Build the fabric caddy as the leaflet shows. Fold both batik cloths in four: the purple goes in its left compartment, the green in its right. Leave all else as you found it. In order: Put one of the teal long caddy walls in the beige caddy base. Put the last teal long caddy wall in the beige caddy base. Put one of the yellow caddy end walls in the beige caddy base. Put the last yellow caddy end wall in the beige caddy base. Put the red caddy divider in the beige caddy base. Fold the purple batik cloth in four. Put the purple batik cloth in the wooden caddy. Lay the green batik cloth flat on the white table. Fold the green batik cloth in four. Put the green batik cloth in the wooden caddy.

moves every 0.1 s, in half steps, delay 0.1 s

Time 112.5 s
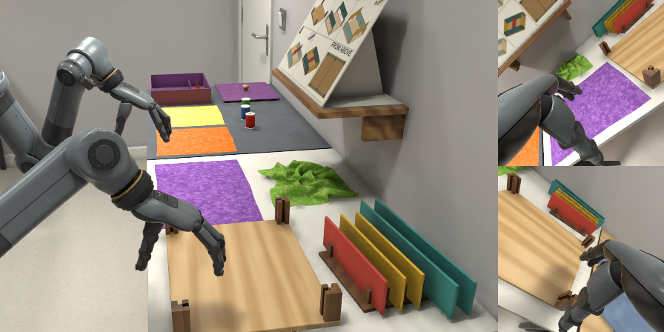C523 R474611426501600501599499513096t517487622i529606624m506607625r482607621e378604383 L436602548500600500401500486096t517513622i529394623m506393625r482393621e362624568

hold
R500496500 L500496500
R500488500e500488500 L500488500e500488500
R500476500e500476500 L500476500e497476500
R500466500e498464501 L500466500e496464501
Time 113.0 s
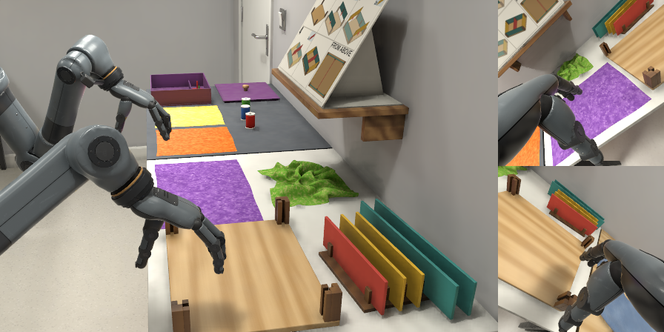C523 R474609426501600501599499513096t517487622i529606624m506607625r482607621e378603383 L436600548500600500401500485096t517513622i529394623m506393625r482393621e362623568

R498456501e500458500 L498456501e500458500
R500446500e504454499 L500448500e509454498
R500448500e504454499 L500450500e509454505
R500456500e502458499 L500456500e503456507
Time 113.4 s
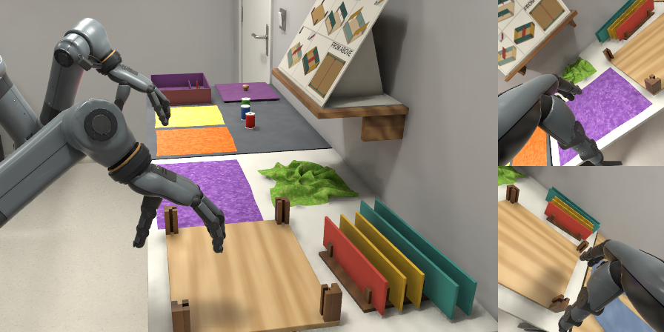C523 R474599426501600500599499513096t517487622i529606624m506607625r482607621e378594383 L436590548501600500401501485096t517513622i529394623m506393625r482393621e363614568

R500458500e500460500 L500458500e500456510
R500458500e500458500 L499456498e500454510
R500458500e500458500 L500456500e499456506
R498458501e500458500 L500458500e498456504
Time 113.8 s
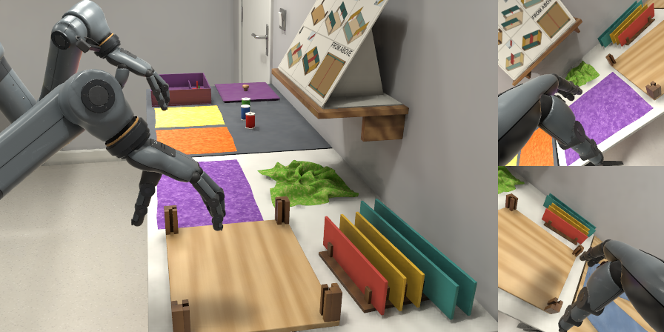C523 R474590426501600501599499513096t517487622i529606624m506607625r482607621e379585383 L436581548500600500401500486096t517513622i529394623m506393625r482393621e364605570

R500456500e500458500 L500458500e500458503
R500460500e499458498 L498460501e497462490
R500460500e497458500 L498460501e497464487
R499458498e500458500 L500458500e500458503
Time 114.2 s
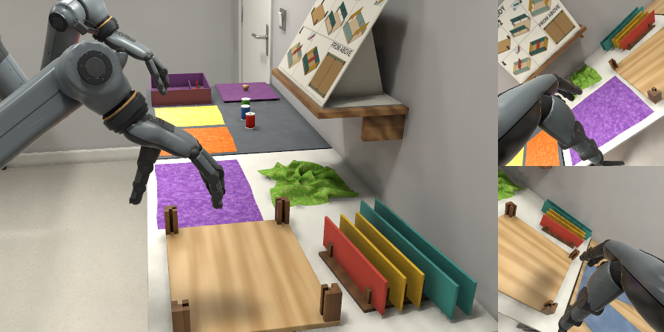C523 R474581426501600500599499513096t517487622i529606623m506607625r482607621e379576383 L436572548500600500401500485096t517513622i529394623m506393625r482393621e364596569

R500458500e500458500 L500458500e500458500
R498458501e500458500 L500458500e500456503
R500458500e500460500 L500460500e500458500
R500458500e500458500 L500458500e501458502
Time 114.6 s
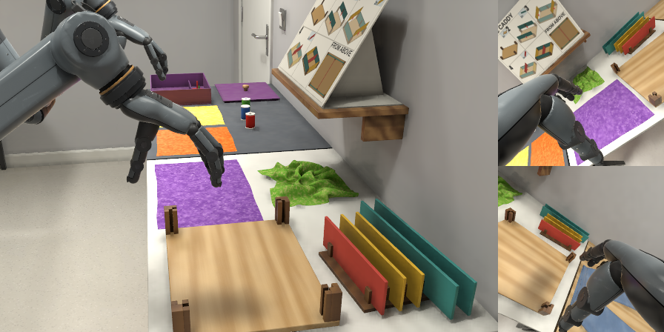C523 R474572426501600500599499513096t517487622i529606623m506607625r482607621e379567383 L436563548500600500401500486096t517513622i529394623m506393625r482393621e363587569

R500464500e498460501 L500464500e496464488
R500472500e493462501 L500472500e487466490
R500484500e496476501 L499484498e489478496
hold
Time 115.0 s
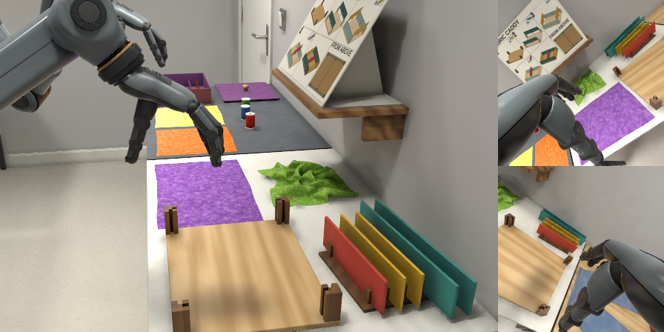C523 R474565426501600501599499513096t517487622i529606623m506607625r482607621e378558383 L436556548500600500401500486096t517513622i529394623m506393625r482393621e362579568

hold
hold
hold
hold
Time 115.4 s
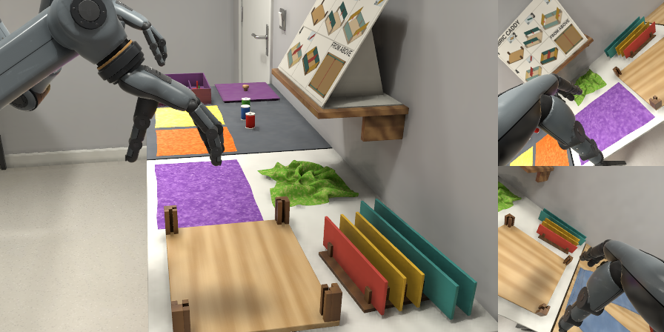C523 R474565426501600501599499513096t517487622i529606623m506607625r482607621e378557383 L436556548500600500401500485096t517513622i529394623m506393625r482393621e362578568

B502500501
B511500503
B524500508
B537500512
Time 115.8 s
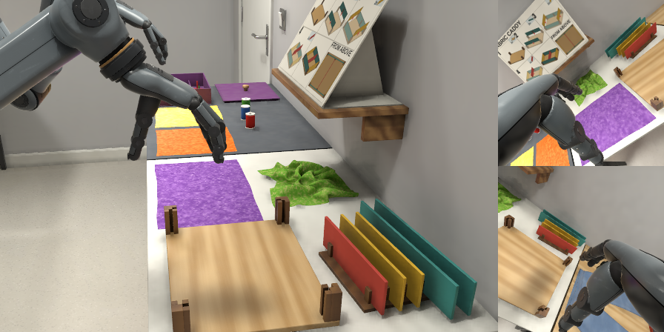C523 R476564427501600501599499514096t517487622i529606623m506607625r482607621e380557384 L437555549501600501401501485096t517513622i529394623m506393625r482393621e363578568

B548501516
B556501519
B561501520
L500500503 B563501519
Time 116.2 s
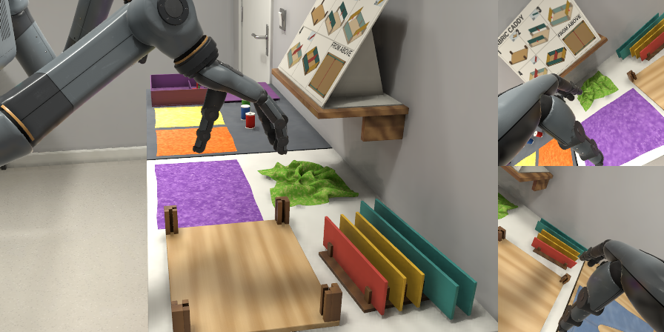C523 R501565438501600501598499519096t517487622i529606623m506607625r482607621e404557389 L457556558500600500402500480096t517513622i529394623m506393625r482393621e379578573

B563501520
B559501519
B552501517
B543501513
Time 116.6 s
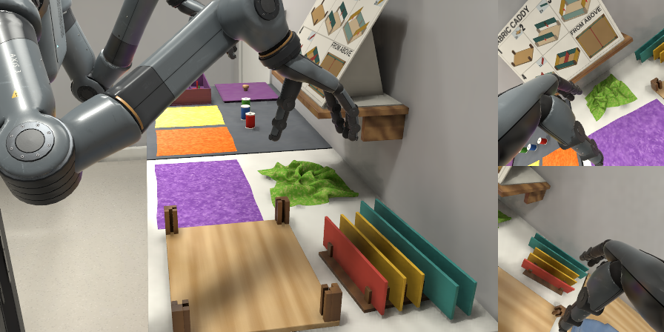C523 R530565452500600501597500524096t517487622i529606623m506607625r482607621e436557398 L478556569500600500403500474096t517513622i529394623m506393625r482393621e400578580

B532500509
B519500504
hold
hold
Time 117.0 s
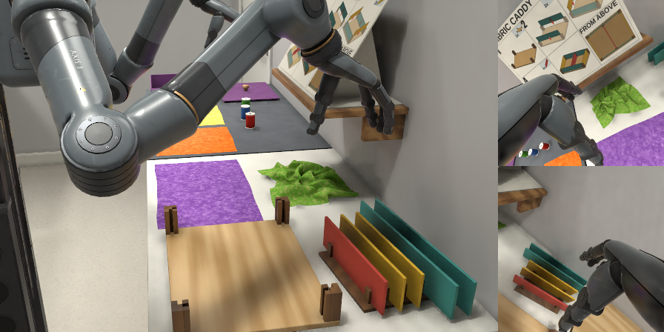C523 R543565459500600500596500527096t517487622i529606623m506607625r482607621e453557403 L489556575500600500404500472096t517513622i529394623m506393625r482393621e411578584

hold
hold
hold
R515520503t500501501i500499501m500498500r500498500
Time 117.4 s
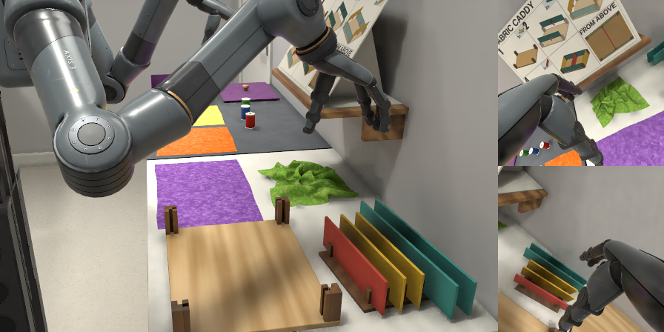C523 R541564459501600501596499527096t517487622i529606623m506607625r482607621e452557403 L487556574501600500404501472096t517513622i529394623m506393625r482393621e411578584

R525536503t500507502i499493501m500493500r501493500
R538556503500498497500t500511502i499489501m500488500r501488500
R548572502t500514501i499486501m500488500r501488500
R556584506500496497500t500513500i499488500m500488500r501488500
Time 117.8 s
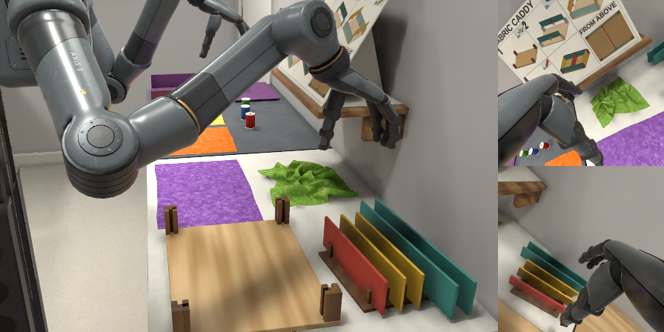C523 R548573459501600501596499528085t517495624i528597625m506598625r483597621e453558405 L487556575500600500404501472096t517513622i529394623m506393625r482393621e411578584

R562590507t500510500i499489500m500488500r501488500
R563592505502498496500t500511500i499489500m500488500r501488500
R562590507501498494500t500513500i499488500m500488500r501488500
R559590506501498494500t500511500i499488500m500488500r501488500
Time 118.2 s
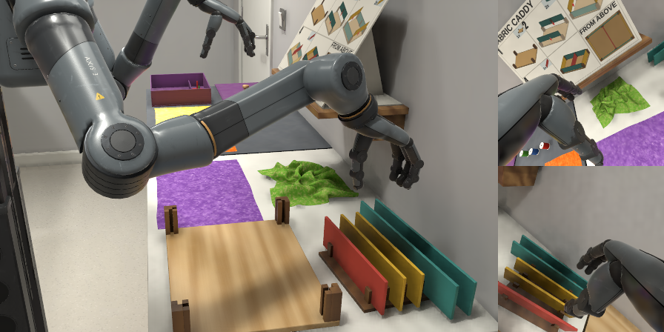C523 R561593460502600501596498529056t517510624i527582625m506583625r484583621e457561411 L487556575500600500404500472096t517513622i529394623m506393625r482393621e411578584

R559590506502496496500t500509500i499488500m500488500r501488500
R556582506t500509500i499487500m500488500r501488500
R551574505499498496500t500509500i499494500m500490500r500495500
R539556504t500510500i500495500m500495500r501494500
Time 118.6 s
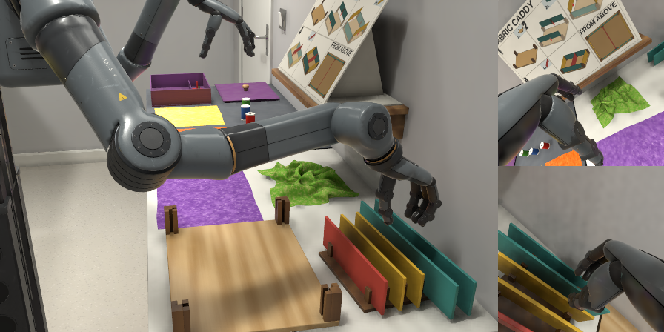C523 R573611462504600502595496531029t517522624i525567625m506568625r486568621e464563419 L487556575500600501404501472096t517513622i529394623m506393625r482393621e411578584

R527538501t500504500m500497500
R511518501500500497500m500499500
R503506500t500504499i500497499m500497500
Rt500502500i500499500m500499500
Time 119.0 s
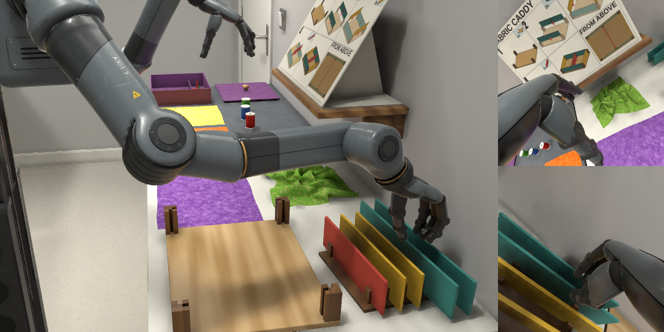C523 R578618462505600501595495532019t517528624i525564625m506564625r486564621e468563425 L487556575500600500404500472096t517513622i529394623m506393625r482393621e411578584

hold
R501502502i500501500
R504518502502500499500
R505534503
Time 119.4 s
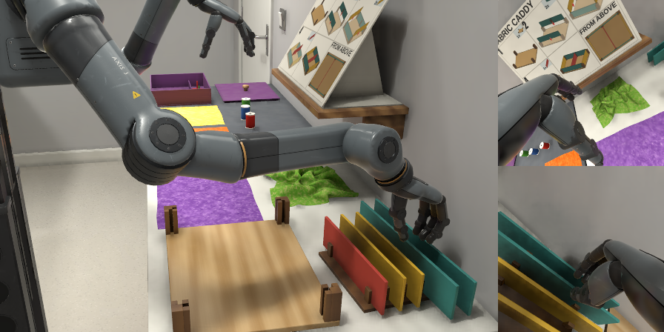C523 R579619462506600501595494532017t517530624i525563625m506563625r486564621e468563425 L487556575500600500404500472096t517513622i529394623m506393625r482393621e411578584

R504542502
R502538499
R500524500
R496516498
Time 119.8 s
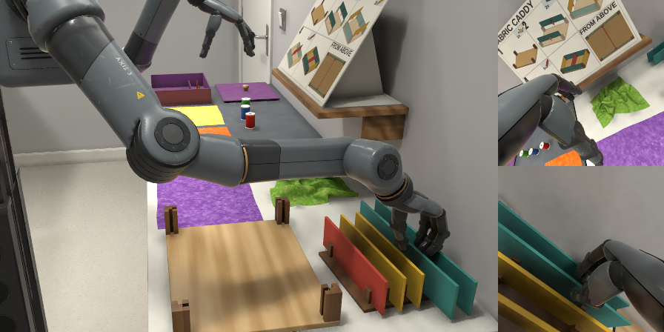C523 R580625462507600502595493532016t517530624i525563625m506562624r486563621e469564429 L487556575500600500404501472096t517513622i529394623m506393625r482393621e411578584

Rm500502501
Rm500502501
Rt500502500i500499500m500501501r500498500
Rt500506500i500495500m500497501r501494500
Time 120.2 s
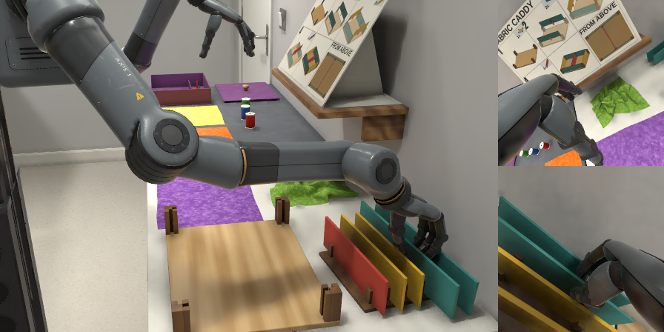C523 R579627462507600502595493532015t517530624i525563625m506561624r486563621e468565429 L487556574500600500404500472096t517513622i529394623m506393625r482393621e411578584

R500502500t500506500m500496501
Rt500506500i500495500m500495500r501494500
Rt500506500i500495500m500494500r501494500
Rt500506500i500495500m500494500r501494500
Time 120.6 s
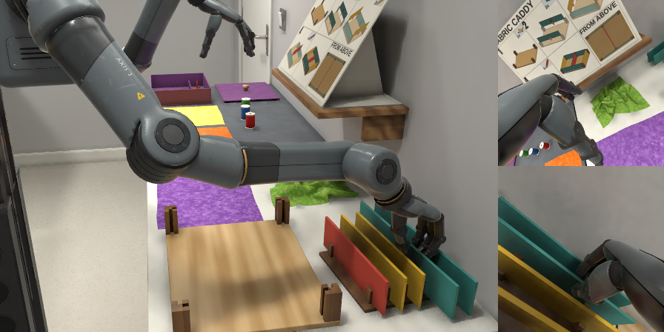C523 R579627462506600502595494532005t517536624i524558625m506557625r487557621e469565429 L487556575500600500404500472096t517513622i529394623m506393625r482393621e411578584

Rt500501499i499494500m500500499r500498499
Rt501511496i500496498m500497498r500497499
Rt502523490i499490495m500494496r500496498
Rt504532485i499485492m500490495r500495498
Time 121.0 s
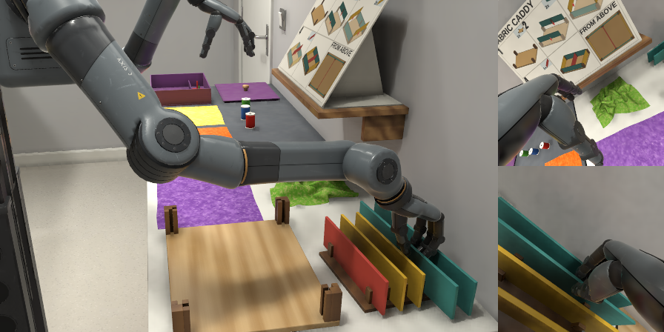C523 R579627462506600502595494532002t517537624i524556625m506555625r487554621e469565429 L487556575500600500404500472096t517513622i529394623m506393625r482393621e411578584

Rt504532484i499484492
R500486500t505531485r500494498
R500468500
R502454499
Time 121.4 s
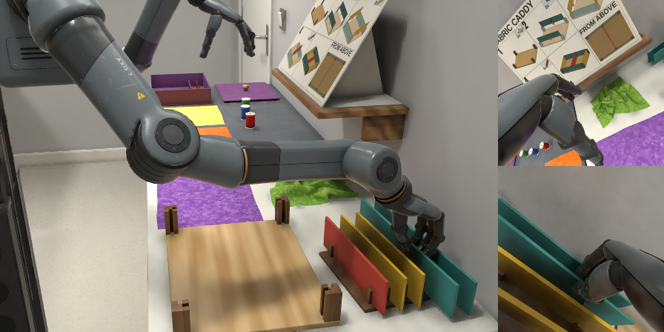C523 R579626462506600502595494532000t516539623i524555624m506555625r487554622e469564429 L487556575500600500404500472096t517513622i529394623m506393625r482393621e411578584

R502448499
R501442502
R500436500
R500442500
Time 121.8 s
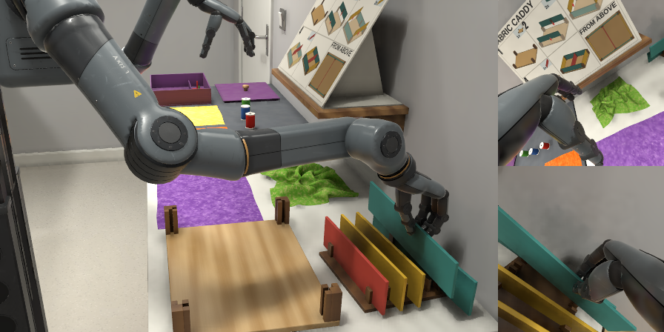C523 R580614462506600502595494532000t517539623i524556624m506555624r487553621e469563426 L487556575500600500404500472096t517513622i529394623m506393625r482393621e411578584

R500454500
R500472500
hold
R500498500
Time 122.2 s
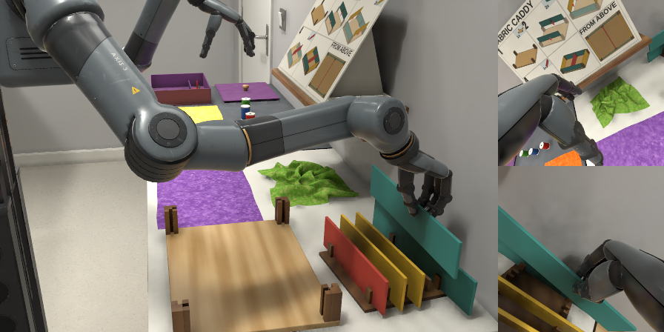C523 R580606462506600502595494532000t517539623i524556624m506555624r487552621e469561423 L487556575500600500404500472096t517513622i529394623m506393625r482393621e411578584

hold
hold
R491498502500488500500
R481500505500468500500
R471500508500450500500
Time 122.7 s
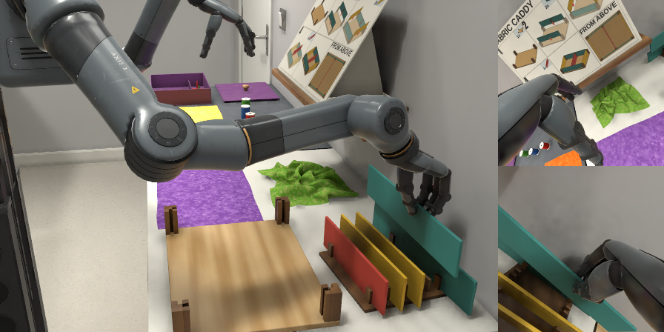C523 R579606463506600502592494538000t517539623i524556624m506555624r487552621e469561422 L487556575500600500404500472096t517513622i529394623m506393625r482393621e411578584

R466498512501438502500
R463498512501432502500
R463498514500430503500
R463500514500430503500
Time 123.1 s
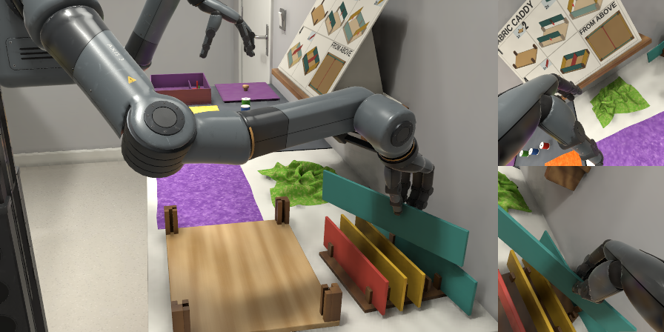C523 R571606465505600504566494575000t517539623i524556624m506555624r487552621e470556416 L487556574500600500404500472096t517513622i529394623m506393625r482393621e411578584

R463498514501430502500
R462498513501430502500
R462498513500430503500
R463498514500430503500
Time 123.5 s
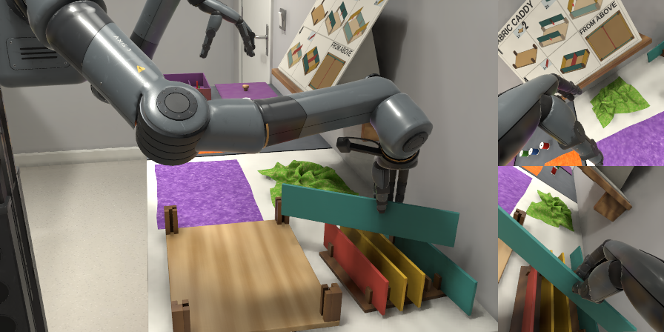C523 R563606468502600505521495598000t517539623i524556624m506555624r487552621e474552417 L487556575500600500404500472096t517513622i529394623m506393625r482393621e411578584

R463498514500430503500
R461498516500430503500
R461498516500430503500
R460498514498430501500
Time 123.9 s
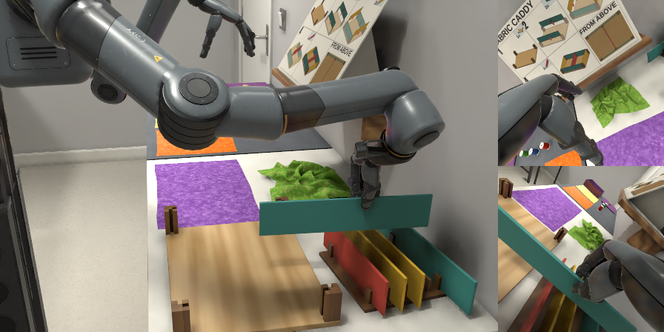C523 R555606471499600504471496596000t517539623i524556624m506555624r487552621e481548424 L487556575500600501404500472096t517513622i529394623m506393625r482393621e411578584

R460498514498430501500
R458498515498430501500
R458498515498430501500
R458498515498430501500e516490523
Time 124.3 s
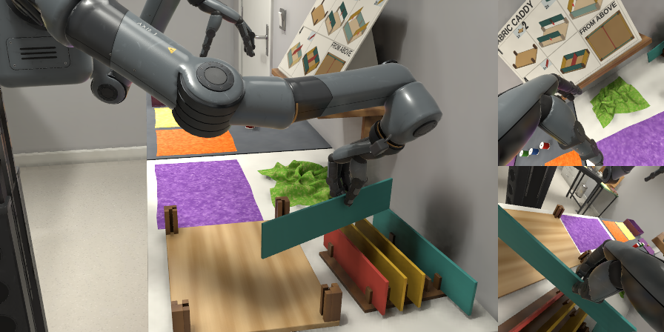C523 R547606474498600503428497569000t517539623i524556624m506555624r487552621e486546430 L487556575500600501404500472096t517513622i529394623m506393625r482393621e411578584

R460496517498430501500e518476513
R458498515498430501500t504530486i499482492r500495498e521466507
R459500513498432501500e520462502
R456504515500432500500e518464501
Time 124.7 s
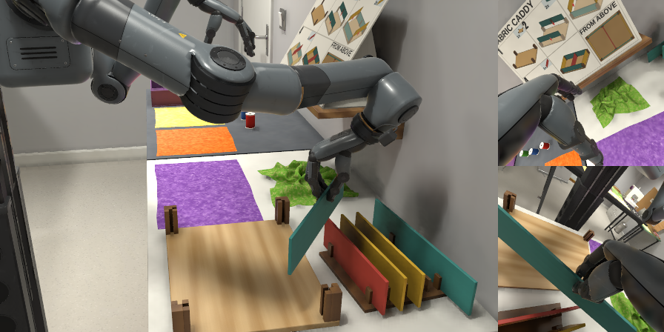C523 R538606477498600500403498524000t517539623i524556624m506554624r487552621e489542433 L487556575500600500404500472096t517513622i529394623m506393625r482393621e411578584

R454510516500432500500e517462502
R456512515498440501500e515466506
R465512510498456501500e509480505
R478508508501474502500e505492503
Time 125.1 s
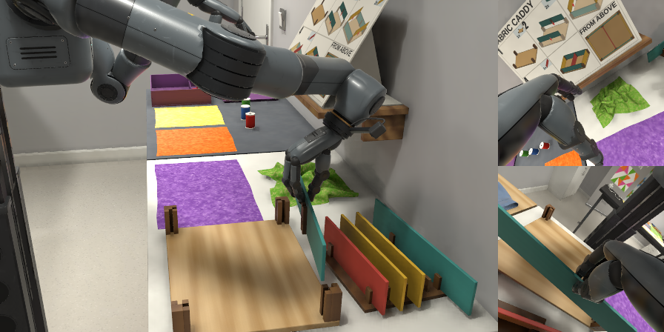C523 R529608481498600499403498478000t517539623i524556624m506554624r487552621e493534433 L487556575500600500404500472096t517513622i529394623m506393625r482393621e411577584

R493502503501490502500e501500502
R500498500
hold
hold
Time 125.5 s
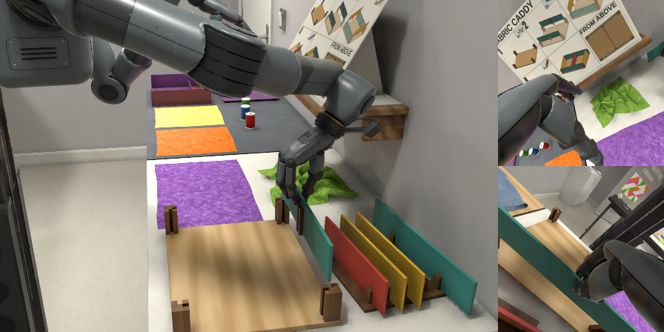C523 R527609481498600499405498470000t517539623i524556624m506554624r487552621e493534434 L487556575500600500404500472096t517513622i529394623m506393625r482393621e412578584

R500502503497500500500
R501504504496498498500
R501504504494498499500
R501504504494498499500e506492513
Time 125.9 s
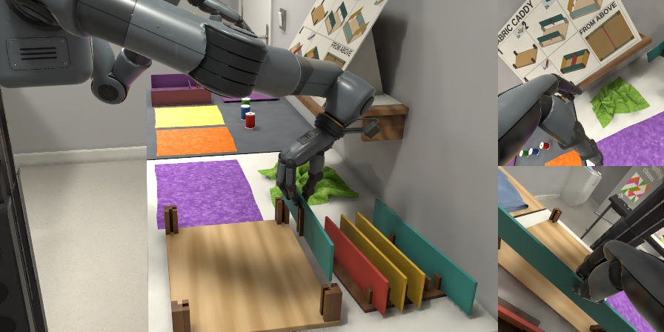C523 R527609481498600497405498469000t517539623i524556624m506554624r487552621e493534435 L487556575500600500404500472096t517513622i529394623m506393625r482393621e412578584

hold
hold
R500498500
hold
hold
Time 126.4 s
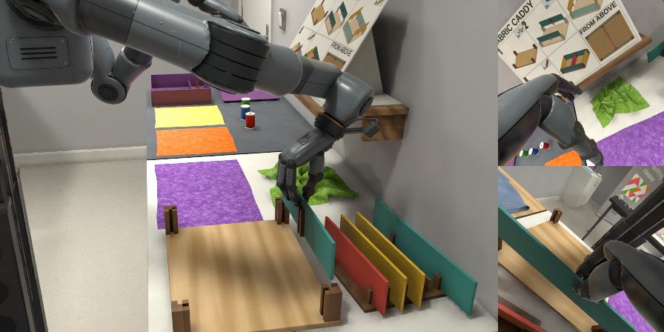C523 R528610482499600495405497469000t517539623i524556624m506554624r487552621e494533436 L487556575500600500404500472096t517513622i529394623m506393625r482393621e411578584

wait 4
R501498502t503529486m500492496
hold
hold
hold
R497506500
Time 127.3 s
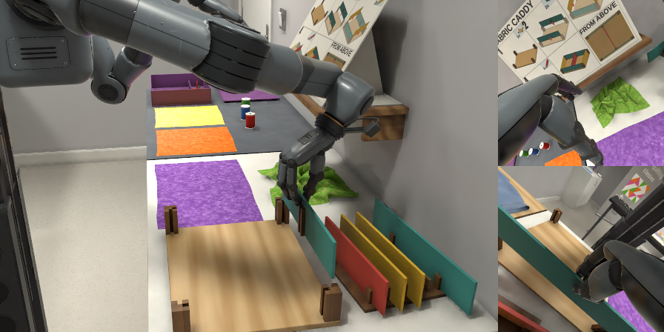C523 R528610482499600495405497469000t517539623i524556624m506554624r487552621e494533437 L487556575500600500404500472096t517513622i529394623m506393625r482393621e411578584

R497512500
R498512501
R500508503
R498506501502500499500
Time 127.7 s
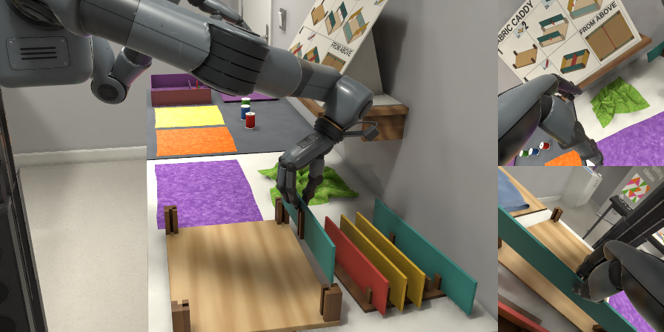C523 R528612482498600495405497469000t517539623i524556624m506554624r487552621e494534437 L487556575500600500404500472096t517513622i529394623m506393625r482393621e411578584

R498506501
R499508498503500500500
R500512497504500502500
hold
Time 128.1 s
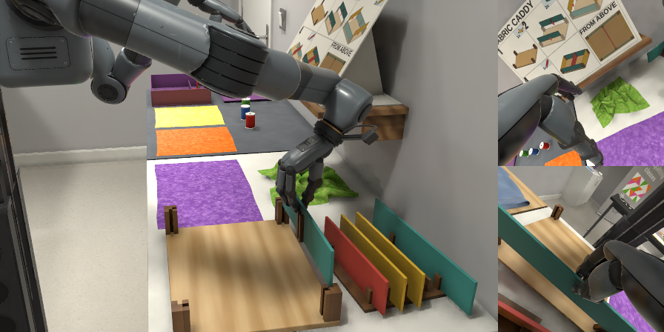C523 R527614482498600497405498469000t517539623i524556624m506554624r487552621e494535437 L487556575500600500404500472096t517513622i529394623m506393625r482393621e411578584

R500502500
hold
hold
R500518500
R500538500
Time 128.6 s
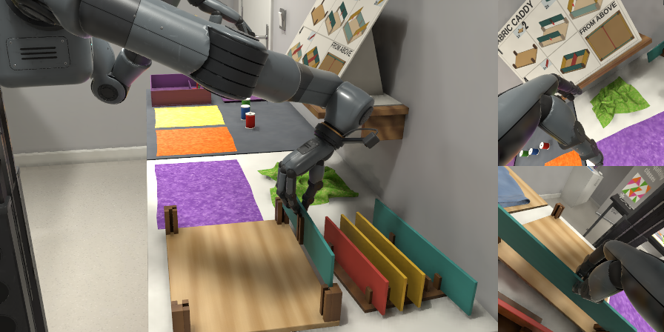C523 R528615482498600498405498469000t517539623i524556624m506554624r487552621e493535437 L487556575500600500404500472096t517513622i529394623m506393625r482393621e411578584

R498546501
R500542500
R500534500
R498524501
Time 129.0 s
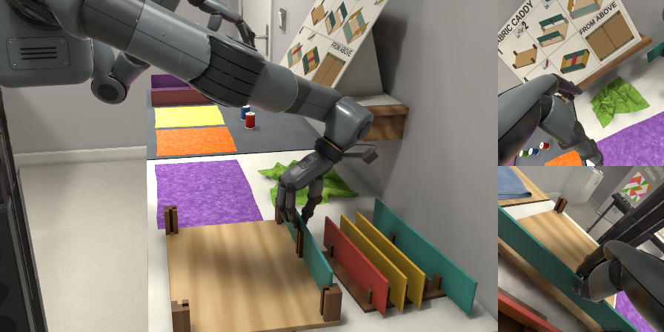C523 R528623482498600498405497469000t517539623i524556624m506554624r487552621e492539441 L487556575500600500404500472096t517513622i529394623m506393625r482393621e411578584

R498512501
hold
hold
hold
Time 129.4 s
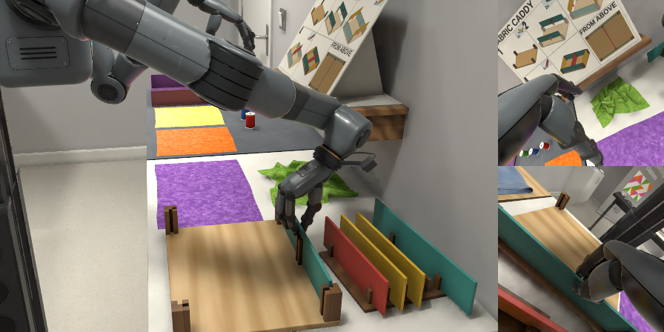C523 R528627482498600498405498469000t517539623i524556624m506554624r487552621e492541443 L487556575500600500404501472096t517513622i529394623m506393625r482393621e411578584

Rt502522491i499485494m500494498r500497498
R500500500t501508497i500495498m500498499r500499499
Rt500499500i500501500m500501500r500501500
Rt500499500i500501500m500501500r500501500
Rt500499500i500502500m500502500r500502500
Rt500498500i500502500m500502500r500503500
